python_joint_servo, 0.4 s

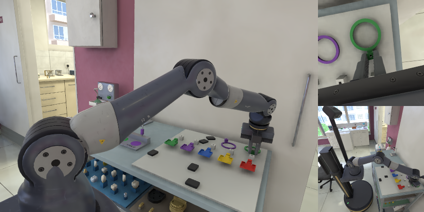R joints 28 72 30 12 64 139, 709 -305 29, 30 4 -95, 14 -99 0, 13. Torso joints 492. Base. Camera -121 -366 383, 81 53 -24, 55 -83 4
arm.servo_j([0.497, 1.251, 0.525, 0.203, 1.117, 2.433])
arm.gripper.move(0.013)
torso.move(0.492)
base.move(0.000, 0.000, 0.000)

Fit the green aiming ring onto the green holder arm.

arm.servo_j([0.479, 1.153, 0.595, 0.217, 1.158, 2.367])
arm.gripper.move(0.000)
